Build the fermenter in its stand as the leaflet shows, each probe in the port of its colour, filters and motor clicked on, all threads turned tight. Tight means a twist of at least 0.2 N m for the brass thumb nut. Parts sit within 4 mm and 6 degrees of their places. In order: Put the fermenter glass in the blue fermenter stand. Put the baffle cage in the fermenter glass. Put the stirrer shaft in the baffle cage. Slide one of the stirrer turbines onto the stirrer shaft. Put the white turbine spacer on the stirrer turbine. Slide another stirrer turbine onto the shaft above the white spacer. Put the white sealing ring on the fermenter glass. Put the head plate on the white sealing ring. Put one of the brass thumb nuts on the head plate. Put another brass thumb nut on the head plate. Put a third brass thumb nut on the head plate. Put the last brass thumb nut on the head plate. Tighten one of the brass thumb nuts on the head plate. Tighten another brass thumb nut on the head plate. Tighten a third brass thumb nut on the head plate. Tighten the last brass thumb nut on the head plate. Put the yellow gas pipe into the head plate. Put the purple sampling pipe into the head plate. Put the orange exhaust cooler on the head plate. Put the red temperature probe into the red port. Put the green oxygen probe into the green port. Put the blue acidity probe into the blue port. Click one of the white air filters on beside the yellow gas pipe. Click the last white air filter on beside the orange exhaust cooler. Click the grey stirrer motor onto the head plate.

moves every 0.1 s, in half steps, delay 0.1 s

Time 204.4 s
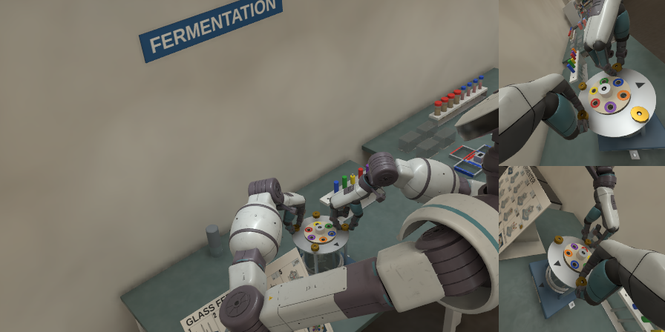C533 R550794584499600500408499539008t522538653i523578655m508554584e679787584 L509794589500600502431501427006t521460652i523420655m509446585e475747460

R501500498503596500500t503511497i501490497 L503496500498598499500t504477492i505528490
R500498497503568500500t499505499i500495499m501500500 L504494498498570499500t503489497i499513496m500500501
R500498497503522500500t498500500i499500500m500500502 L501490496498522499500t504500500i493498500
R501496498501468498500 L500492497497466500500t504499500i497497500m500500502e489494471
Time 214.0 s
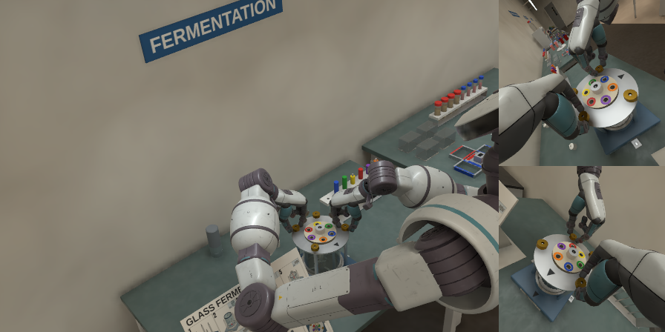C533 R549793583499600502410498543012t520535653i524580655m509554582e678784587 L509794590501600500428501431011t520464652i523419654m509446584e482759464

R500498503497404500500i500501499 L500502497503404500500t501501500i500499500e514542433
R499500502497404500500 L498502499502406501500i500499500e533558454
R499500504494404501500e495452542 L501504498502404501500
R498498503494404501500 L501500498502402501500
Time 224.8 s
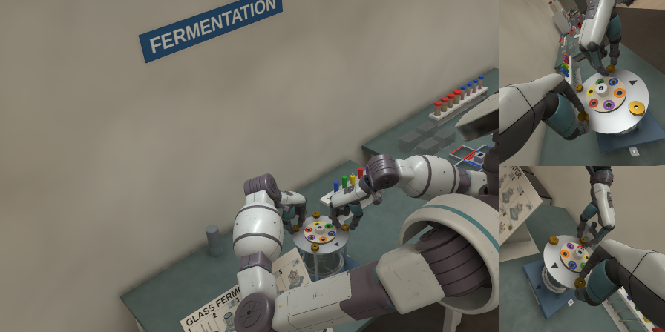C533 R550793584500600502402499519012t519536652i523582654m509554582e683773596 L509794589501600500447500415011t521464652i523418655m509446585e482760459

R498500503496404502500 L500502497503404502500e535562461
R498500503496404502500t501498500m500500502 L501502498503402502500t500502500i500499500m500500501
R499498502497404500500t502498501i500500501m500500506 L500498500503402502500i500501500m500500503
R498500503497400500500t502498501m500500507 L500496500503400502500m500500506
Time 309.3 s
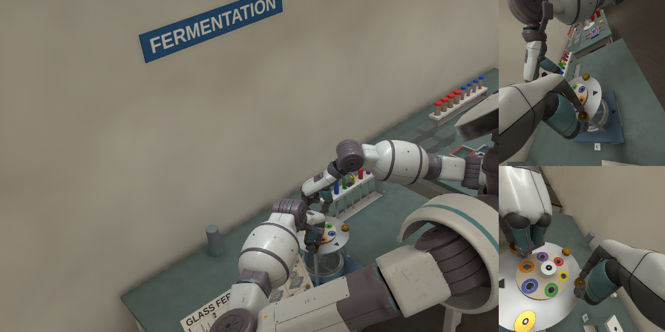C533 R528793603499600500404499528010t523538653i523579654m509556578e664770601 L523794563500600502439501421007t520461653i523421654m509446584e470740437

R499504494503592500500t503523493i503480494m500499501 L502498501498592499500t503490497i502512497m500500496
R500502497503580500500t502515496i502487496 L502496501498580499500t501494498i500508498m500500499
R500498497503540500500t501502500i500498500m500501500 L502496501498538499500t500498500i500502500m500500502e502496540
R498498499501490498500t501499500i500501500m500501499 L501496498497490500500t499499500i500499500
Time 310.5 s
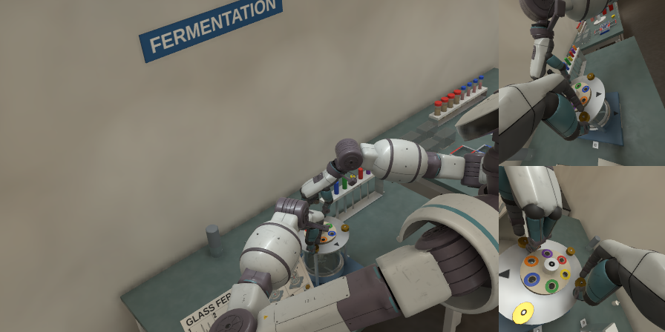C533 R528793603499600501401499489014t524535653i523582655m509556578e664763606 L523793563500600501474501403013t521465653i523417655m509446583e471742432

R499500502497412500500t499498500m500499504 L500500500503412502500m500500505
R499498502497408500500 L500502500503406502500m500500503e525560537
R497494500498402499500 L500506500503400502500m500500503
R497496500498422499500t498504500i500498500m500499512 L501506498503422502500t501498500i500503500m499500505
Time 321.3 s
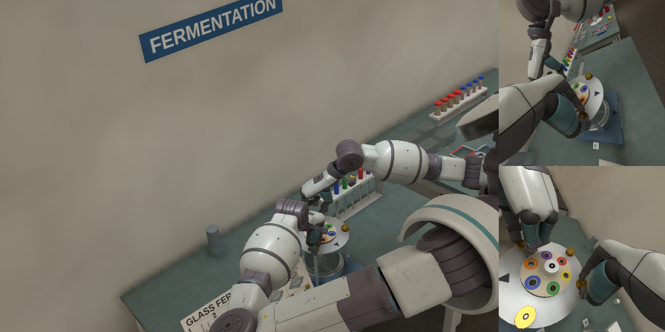C533 R527794602499600500402499519005t510540651i524577654m509554585e664769601 L523794563500600501446501416005t527460653i525421654m509446585e470738436

R503500500501588498500t517511498i501491498m500500496 L495498506500586497500t494483494i502518494m500500496
R500500493501592498500t512507499i500494499 L495498506498592499500t493486495i502515495
R497498488503570500500t504502500i500497499m500501500 L496496505498570499500t494493498i501507498m501500500
R493496490503532500500t498499500i500499499m500500502 Lt497501500i500499500m500500502
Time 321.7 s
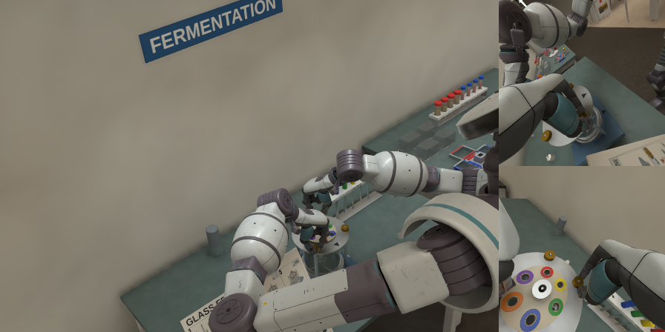C533 R528794604498600500431499572006t517540652i523579655m509554580e656778594 L524794563501600501408502461004t533459652i524424654m509446581e471740448

R495496496501506498500t497500499i500498499 L494494508i500498500
R497494498501496498500t499500500i500499500 L495492506499498502500t496502500i500499500
R500494497t501500500 L500494503t498501500i499500500
R500494500501496498500t501499500i500501500 L500496500500496500500t499502500i500499500
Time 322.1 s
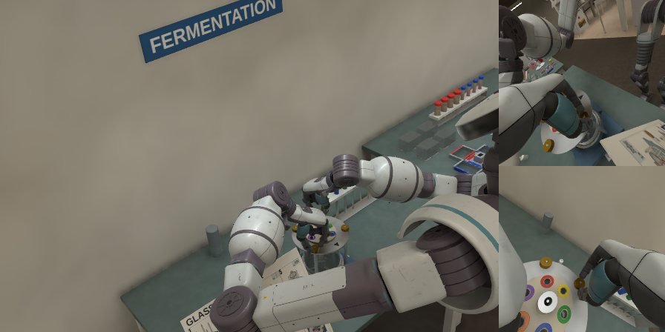C533 R528793603498600501435498576009t513537652i523580654m509554582e654777593 L523793564501600500406502466008t530462653i523420654m509446583e471739450

R500494500t502495500i500504499m500500502 L500494500500496500500t499504500i500496500
R500492500500496500500t504494501i499506500m500498504 L498494499500496500500t499504500i500498500
R500482500500492500500t505495501m500498505 L501484498500492500500t496504500i499498500m500500505
R500468500500486500500t505498501i500502501m500501507 L501470498500486500500t494503501m500500507e490480487
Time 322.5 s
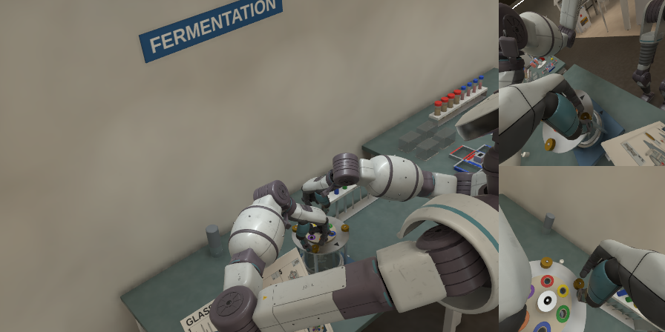C533 R528791603499600502433498574015t516533652i523585654m509553585e655776594 L523791564502600500407502464013t529466653i523417654m509446583e470739449

R500468500500486500500i500499500m499502506 L500468500500488500500t494502501i499498501m500500504
Rt502499500 L500484500500494500500t496502500m500500503
Ri500499500m500501502 Lt498501500i500499500m499500503
hold
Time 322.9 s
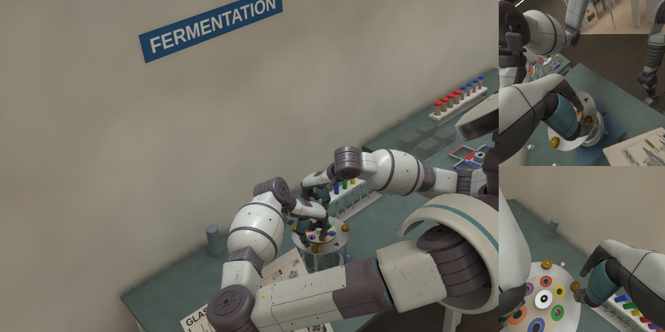C533 R528787603499600502428498569018t520531653i523585655m508554592e655775596 L523787564501600500409501458017t523468653i522415655m509446589e469736448

Rm500500501 Lt499500500m500500503
Lt499502500i500496501m500500503
Lt499513502i500484503m499500517
Lt499529502i503473502m498481544
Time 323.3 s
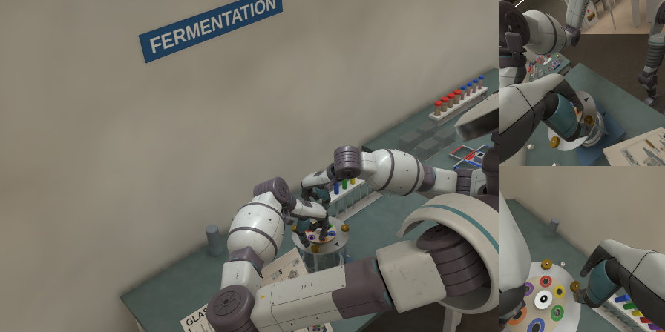C533 R528787603499600501428498569018t521531653i523585655m508554593e655775596 L523787564502600500409502458020t522470653i523412655m508446594e469736448

Lt500537499i506468499m498443556
Lt501531497i509473497m500428541
Li508483496m502450515
Lt500507498m503474501
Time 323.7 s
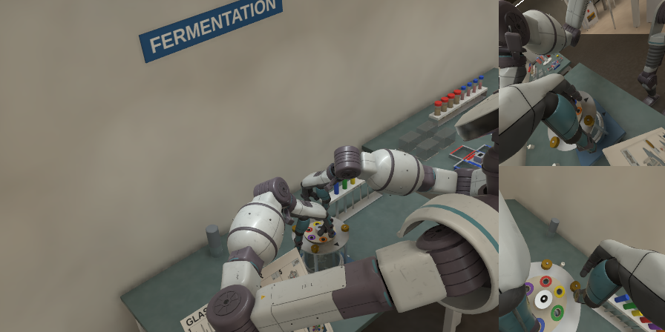C533 R528787603499600501428498569018t521531653i523585655m508554593e655775596 L523787564502600500409502458110t521510653i530374655m507385655e469736448

Li502497499
hold
hold
Rt501498501i500504501m500500502
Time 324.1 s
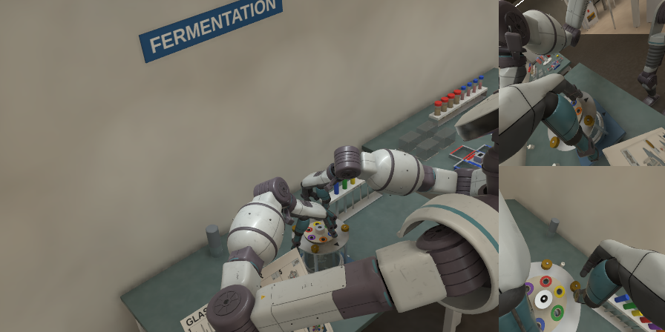C533 R528787603499600501428498569018t521531653i523585655m508554593e655775596 L523787564502600500409502458119t521514652i533373655m509370654e469736448

Rt500487503i500515503m499500517
Rt500471502i503527502m498520544
Rt501464499i507534499m498558556
Rt501469496i507527497m500571540
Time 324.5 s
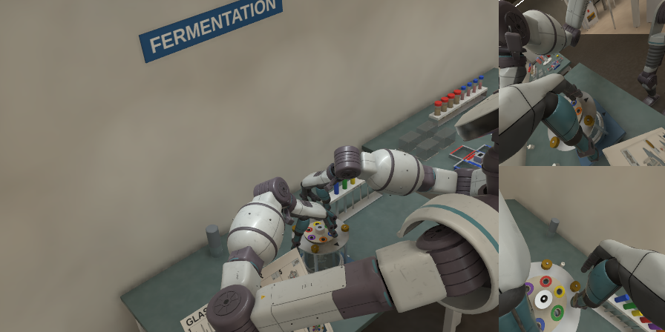C533 R528787603499600501428498569070t521504656i526613657m506575640e655775596 L523787564502600500409502458119t521514652i533373655m509370654e469736448

Ri508516496m502549514
Ri505507498m503526501
Rm502510500
hold
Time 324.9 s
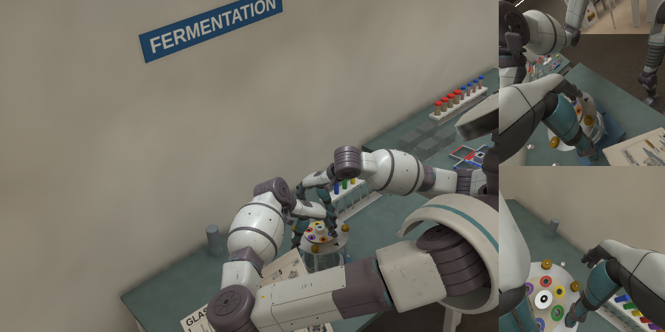C533 R528787603499600501428498569119t522486652i534630654m509629655e655775596 L523787564502600500409502458119t521514652i533373655m509370654e469736448

hold
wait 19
R508496506500494500500t500505502i500497501m500499500 L499480502t500495501i500499500m500501500
R519492512500484500500t500509502i500493501m500496500 L496460505500498500500t500491501i500503500m500505500
R531486522500474500500t500511501i500490501m500492500 L492452517500490500500t500489501i500507500m500508500
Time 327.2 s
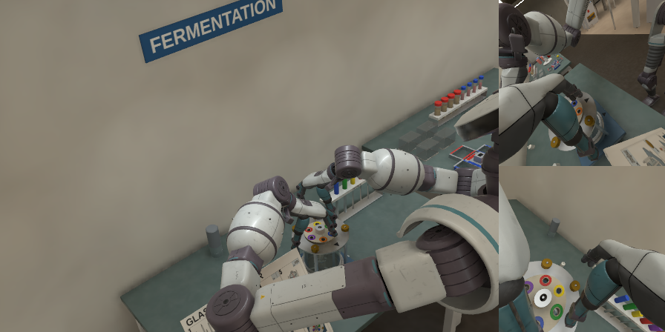C533 R529786604499600502424498566117t522490653i534626655m509629655e657774597 L522783564502600501410502457115t521509653i533374655m509372654e469735448

R540486526498466499500t500511500i500490500m500490500 L490462523500480500500t500489500i500509500m500510500
R545482530497462500500t500508500i500491500m500490500 L489478524500470500500t500489500i500509499m500510500
R545480530497460500500t500505500i500490500m500490500 L489490521500464500500t500489500i500510500m500511500
R545480530499460502500i500490500m500489500 L488500519500460500500t500489500i501510500m500511500
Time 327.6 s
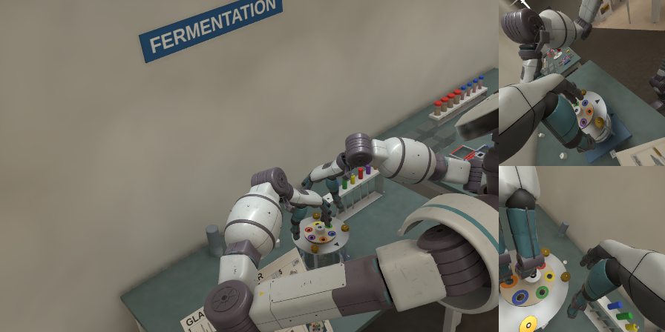C533 R538783610499600501410499544091t522503655i534613655m509616655e670768602 L520778569502600500419501441088t521494653i533387654m509385654e468733448

R545480530499460502500t500501498i500490500m500489500 L489502517502460501500t500489500i501510500m500511500
R545480530497460500500t500504500i500490500m500489500 L489504517502460501500t500489500i500510500m500511500
R544480531498460499500t500508500i500489500m500489500 L491506518502460501500t500489500i500511500m500511500e499492489
R544482531498460499500t500510500i500489500m500489500 L491508518500460500500t500491500i500511500m500511500
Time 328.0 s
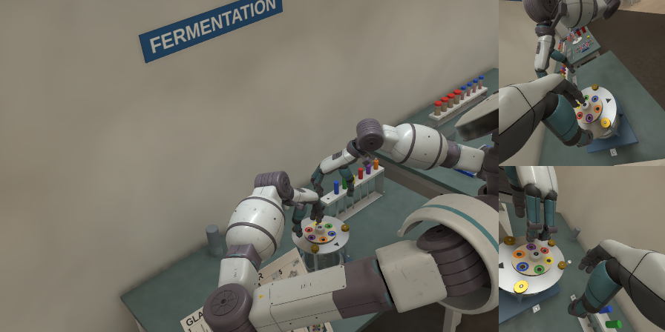C533 R547779615499600500401499517074t522506654i534599655m509602655e681761606 L518779572501600500439501420060t521481653i534400655m509399654e468732445

R547482531500460500500t500510500i500489500m500489500 L491508518502462501500t500492500i500511500m500511500
R546484528497460500500t500510500i500489500m500489500 L492510517502462501500t500492500i500511500m500511500
R549482525498460499500t500510500i500494500m500489500 L491508518502460501500t500492500i500505500m500506500
R551482516498460499500t500510500i500495500m500494500 L491508518500460500500t500498500i500505500m500505500
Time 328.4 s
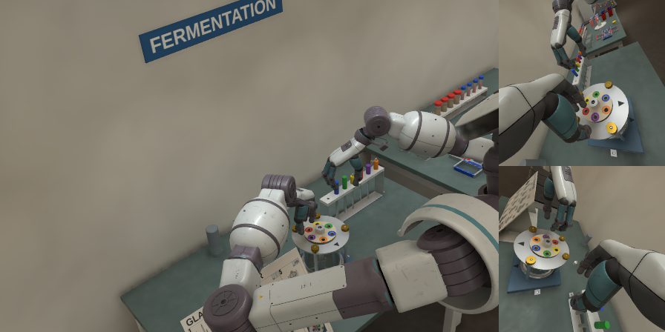C533 R556775621499600500401499488047t522519654i534586655m509588655e688755608 L516780576501600501464501407037t521471653i534413655m509412654e468733445

R549486505498460499500t500511500m500496500 L491508518500460500500t500498500i500503500m500504500
R533498483498460499500t500502500 L491510515499460502500t500497499m500502499
R515506461498458499500t500510498i499494498m500494498 L491508518500460503500t501482496i499509498m500508498
R497514448500458497500t500502500i500500499m500500499 L489508517502460501500t500499500i500501500m500501500
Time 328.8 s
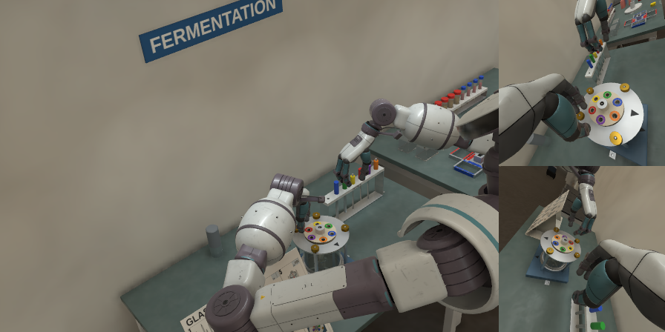C533 R564774618499600500408499461034t522528653i533582654m509583654e691753609 L514782580500600500491500400026t522464652i534418654m509417653e469736447

R487516447500460497500t500504500m500501500 L489508517502460501500t501494499i499504499m500504499
R480518447498460499500t500509498i500498499m500497499 L489508517500460500500t499508502i500496501m500497501
R478518450498460499500t500501500i500501501m500501501 L491508518499460502500
R478518450498460499500t500505499i500500501m500499499 L492510517500460503500e508514529
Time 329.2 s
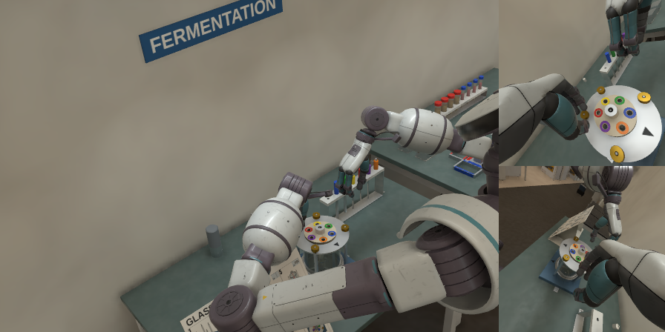C533 R560777608499600499423499436025t522536652i533581654m509581654e683755609 L512784583501600500520500402027t521465653i533418654m509417654e471740451

R477518452500460500500t500497501i500503501m500503501 L495510516500462503500
R478518450500460500500 L492512514499464502500
R476518449501460498500 L493512512500468500500
R475516450501460498500 L495512509500474500500
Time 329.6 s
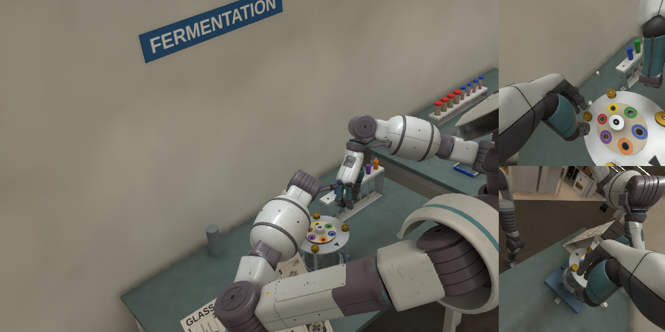C533 R556781597500600500444499417030t522533653i533584655m509583654e673758609 L511786586501600500544500410030t521467653i533417655m509417654e473743457

R477518452500460500500t500499500e446502501 L497514508499482502500
R480518454498462499500 L497520508499490502500
R483520459498466499500 L495528509
R486520469500474500500 L497528508
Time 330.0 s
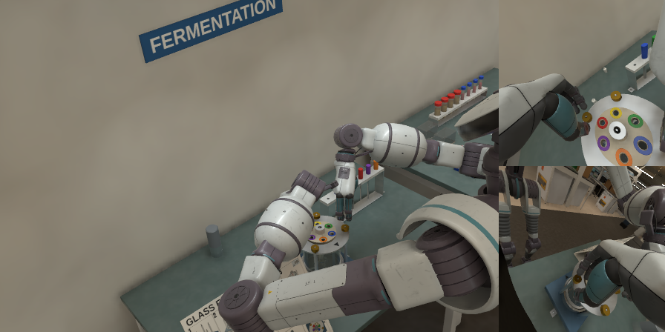C533 R552785588500600499469499405031t522533653i533584655m509584654e662759608 L510790588500600500552499415030t521467653i533417655m509417654e475746460

R490522477500482500500 L498524503
R494524485500490500500 L500516500
R494528488
R496530492
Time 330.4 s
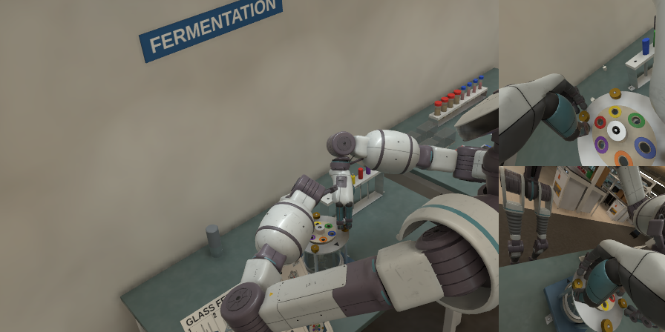C533 R550790584500600499478499403031t522533653i533584655m509584654e659761607 L510793589500600500552500415030t521467653i533417655m509417654e476748460

R500526497
R500516500
hold
hold
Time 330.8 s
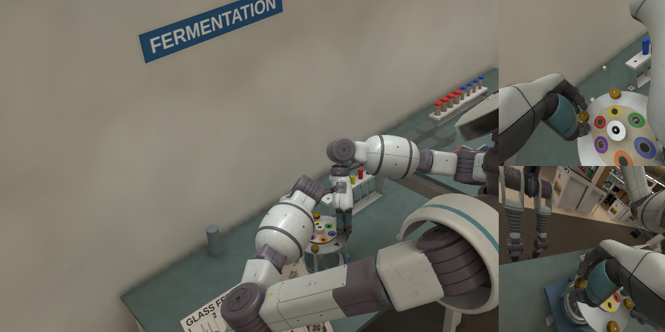C533 R550793584500600499477499403031t522533653i533584655m509584654e659762606 L510793588500600500552500415030t521467653i533417655m509417654e476748460

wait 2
Rt500501500i500498500m500498500 L502502501t500498500i500502500m500501500
R500502500501500498500t500504500i500495500m500495500 L503504500502502501500t500494500i500505500m500504500
R500502500501502498500t500508500i500492500m500492500 Lt500491500i500508500m500508500
R500500500500504500500t500510500i500490500m500490500 L500500500500504500500t500490500i500510500m500510500
R502500501500512500500t500508500i500498500m500499500 L500500500500512500500t500496500i500500499m500499500
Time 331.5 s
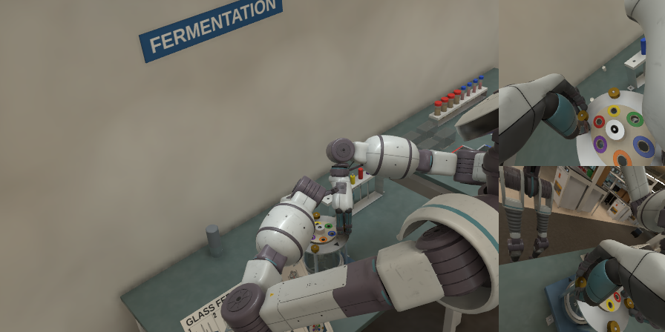C533 R550794584501600500476500403020t522538653i533578655m509578655e659762606 L510794589500600501551501414020t521461653i534421655m509421655e476748459

R502500501500522500500t501513495i499493497m499493496 L500500500500522500500t502485495i499509497m499506497
R502502501500528500500t503530488i498485494m499485492 L501502498500528500500t504468487i497517494m499514493e488480483
R500500500500530500500t506541479i497477490m498477488 L500500500500530500500t505463483i497522493m499518492
R500498500502530501500t507540481i497479492 L499498502500530500500t503470488i497518494m499514494
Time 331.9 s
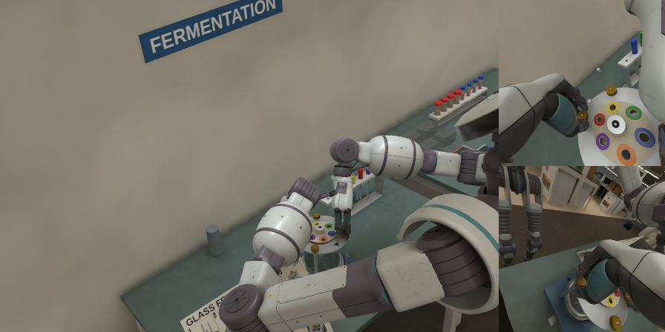C533 R550794584501600500462500407016t520541652i534576654m509577654e664764605 L510794588499600500537501407015t522458653i534422655m508423654e474745456

R500498500502532501500t508541480i496478491m499477489 L499498502500532497500i497517494
R501498498499532502500m501481491 L500498500500532497500t502467485i496519492m500514493
R501498498499532502500 L502498501500532500500t502462482i496522491m500515492
R502498497500530500500 L502498501500532500500t501459479i496525490m500517491
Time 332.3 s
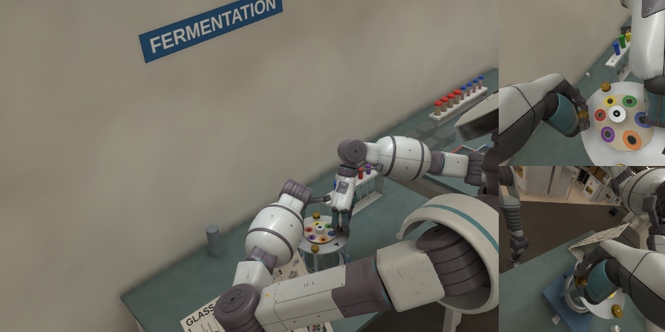C533 R550794584501600500443500418013t518542652i537575654m509575654e670765604 L509794588500600500516500401014t525458653i534421655m508425653e472742454

R502498497502530501500t511541480m498479490 L503498502500530500500t500459480m500516492
R501498498502524501500 L503498502501524498500t499460480
R501498498500516500500 L504496501501518498500t497460480
R498498499500512500500t514540480i493479491 L504496501498514499500
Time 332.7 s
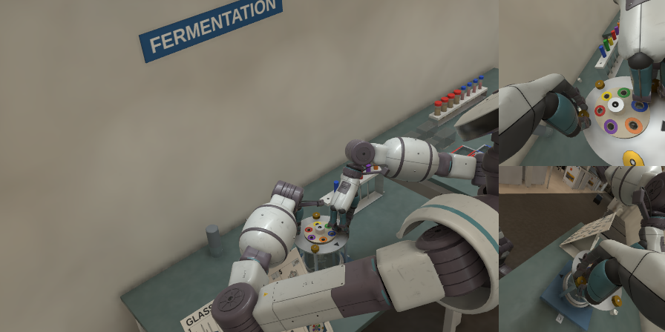C533 R550794584500600500429500430012t516542652i537574654m507575654e674766603 L509794588500600501498501400013t527457652i534421655m507426653e471740453

R498498499500512500500 L504498501498512499500
R500498500500512500500 L504498501500512500500
R500498500502510501500 L506498502500512500500t495460480
R500498500502508501500
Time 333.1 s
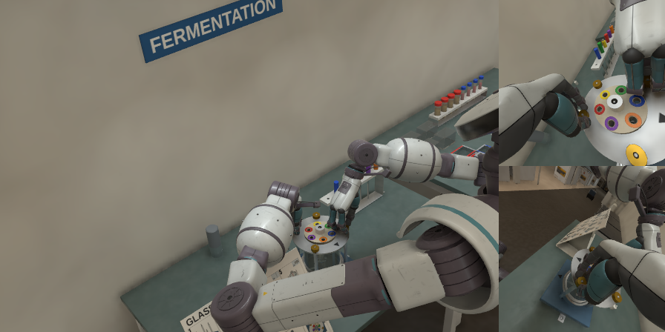C533 R550794584501600500424500435012t517542652i534575654m506575654e676767603 L509794588499600501491500400013t527457652i534421655m507426653e471739453

Rt515541480i495477490
hold
Lt494460480
R497498500500504500500 Lt497470487i497520493m500511495
